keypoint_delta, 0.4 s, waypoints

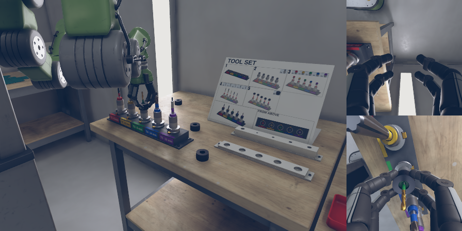R -135 312 895, 0 100 0, 82 0 57, 18, tips 19 -18 146, 18 17 145, -18 17 146, -18 -18 146. L -439 266 1089, 9 99 10, -75 0 67, 42, tips 18 29 146, 18 -29 146, -18 -29 147, -18 29 147. Base. Camera 425, -1 38 93, 100 4 0

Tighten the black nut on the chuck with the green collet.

R500499500509500515490500486t499509497i500486495m500487495r500516494 L500500499498499504504499498t500500500i500500500m500500500r500500500 B500501500
